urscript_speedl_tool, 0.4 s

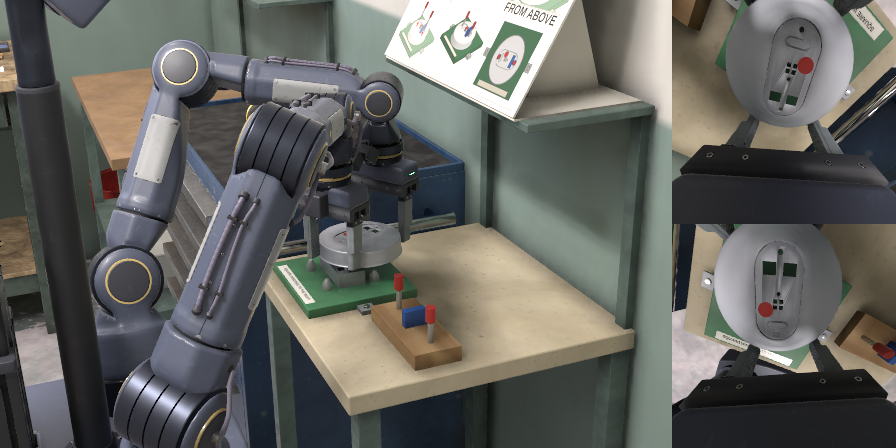R -29 615 1376, 0 100 -1, 77 -1 -64, 71. L 55 616 1478, 0 100 1, -78 0 63, 71. Base. Camera 684, -2 38 93, 100 4 0

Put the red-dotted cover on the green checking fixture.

speedl(in_tool([-0.041, -0.083, 0.012, 0.00, 0.01, 0.91]), a=5) # right
rq_move(93) # right
speedl(in_tool([0.059, -0.027, 0.013, 0.00, -0.01, 0.91]), a=5) # left
rq_move(93) # left
set_base([0.000, 0.000, 0.000])
